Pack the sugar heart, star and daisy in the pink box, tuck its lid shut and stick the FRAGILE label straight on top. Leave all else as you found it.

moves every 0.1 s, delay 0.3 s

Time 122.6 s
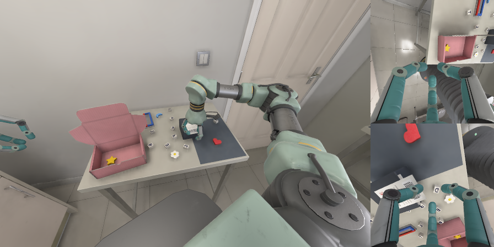C542 R518611358500600500440500420043t500471646i526515646m474515646e586557342 L365580314532592521555463575025t500521647i518490646m482490646e369538236

R547518510500493500500
R529522506
R513520502
R504514499
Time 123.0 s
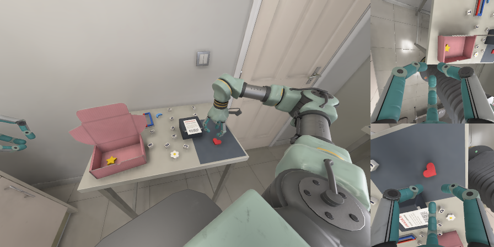C542 R540615364500600499449499414043t500471646i526515646m474515646e603557331 L365580314532592521555463575025t500521647i518490646m482490646e369538236

hold
hold
hold
R500498499
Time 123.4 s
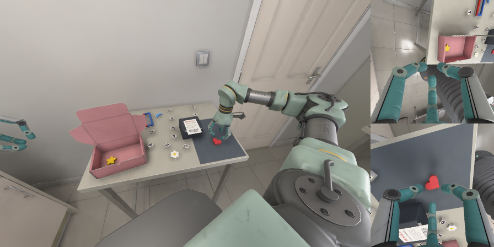C542 R544621364500600499450499413043t500471646i526515646m474515646e605558329 L365580314532592521555464575025t500521647i518490646m482490646e369538236

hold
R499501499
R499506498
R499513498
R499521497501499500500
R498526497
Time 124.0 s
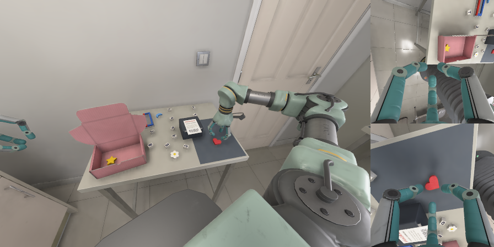C542 R544622364500600499450500413043t500471646i526515646m474515646e605558329 L365580314532592521555463575025t500521647i518490646m482490646e369538236

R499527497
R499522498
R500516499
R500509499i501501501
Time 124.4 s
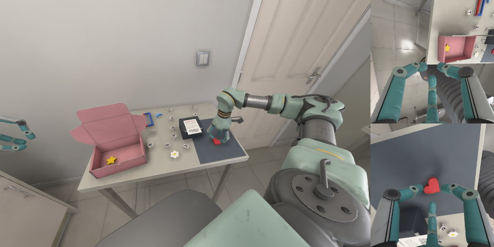C542 R543629364500600500451500413043t500471646i526515646m474515646e604561330 L365580314532592521555463575025t500521647i518490646m482490646e369538236

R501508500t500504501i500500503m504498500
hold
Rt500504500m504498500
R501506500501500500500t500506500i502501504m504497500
